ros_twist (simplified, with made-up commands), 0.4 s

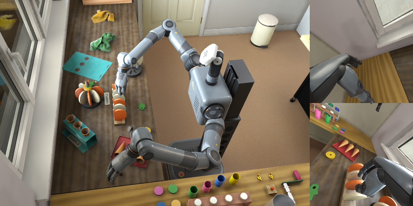R 545 -199 200, 0 2 -100, 40 92 2, 22, tips 16 27 124, 25 66 125, 6 66 125, -13 40 66. L 603 452 426, 0 0 -100, -91 -42 0, 96, tips 17 13 122, 29 -106 123, 6 -107 125, -18 -107 121. Base. Camera 566 969 1541, -12 -61 -78, -99 16 3

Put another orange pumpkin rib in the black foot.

right_twist: {linear: {x: 0.056, y: 0.215, z: -0.032}, angular: {x: 0.00, y: -0.01, z: 0.76}}
right_gripper: {position: 0.022}
right_thumb: {thumb_x: 0.000, thumb_y: 0.000, thumb_z: 0.000}
right_index: {index_x: 0.000, index_y: 0.000, index_z: 0.000}
right_middle: {middle_x: 0.000, middle_y: 0.000, middle_z: 0.000}
right_ring: {ring_x: 0.000, ring_y: 0.000, ring_z: 0.000}
left_twist: {linear: {x: 0.000, y: 0.000, z: 0.000}, angular: {x: 0.00, y: 0.00, z: 0.00}}
left_gripper: {position: 0.096}
left_thumb: {thumb_x: 0.000, thumb_y: 0.000, thumb_z: 0.000}
left_index: {index_x: 0.000, index_y: 0.000, index_z: 0.000}
left_middle: {middle_x: 0.000, middle_y: 0.000, middle_z: 0.000}
left_ring: {ring_x: 0.000, ring_y: 0.000, ring_z: 0.000}
cmd_vel: {linear: {x: 0.000, y: 0.000}, angular: {z: 0.000}}
